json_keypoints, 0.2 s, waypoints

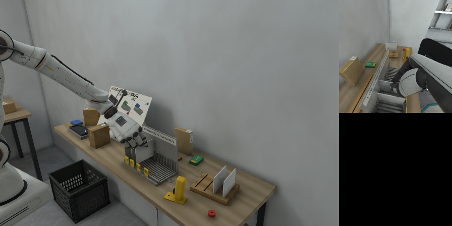R 556 -281 121, 47 -15 -87, -37 -93 -4, 0, tips 22 53 177, 24 72 178, 9 64 89, -14 60 79, -31 59 72. Base. Camera -225 -934 643, 79 51 -35, 54 -84 -3
{"arm": {"points": [499.5, -263.5, 225.3, 559.3, -272.2, 121.1, 552.0, -290.8, 120.4], "thumb": [21.7, 53.0, 176.7], "index": [23.9, 71.7, 177.9], "middle": [9.1, 64.1, 88.8], "ring": [-14.1, 60.4, 79.2], "little": [-31.0, 59.1, 71.9]}, "base": [0.0, 0.0, 0.000]}

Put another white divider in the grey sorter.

{"arm": {"points": [500.6, -263.4, 220.3, 559.7, -272.2, 115.8, 552.4, -290.8, 115.1], "thumb": [24.4, 67.2, 172.6], "index": [24.9, 65.2, 175.7], "middle": [9.1, 64.1, 88.7], "ring": [-14.3, 60.8, 78.9], "little": [-30.3, 59.1, 71.9]}}
